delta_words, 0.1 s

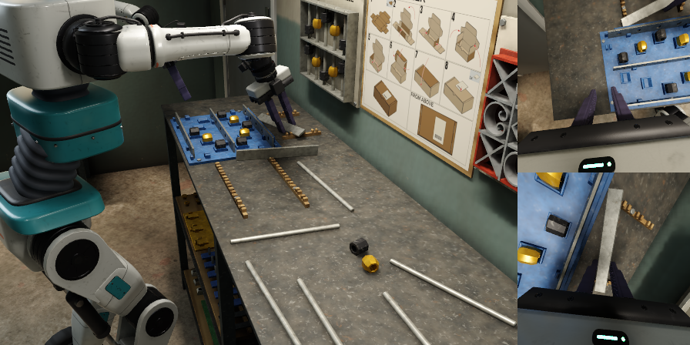R 69 527 1416, 33 93 16, 77 -37 53, 29. L -246 468 1565, 36 93 11, 29 0 -96, 36. Base. Camera 552, -1 43 90, 100 2 0

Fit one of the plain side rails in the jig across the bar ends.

R left 4 up 33 near 1 cw 1 tipleft 1 close 29 L right 0 B500500500
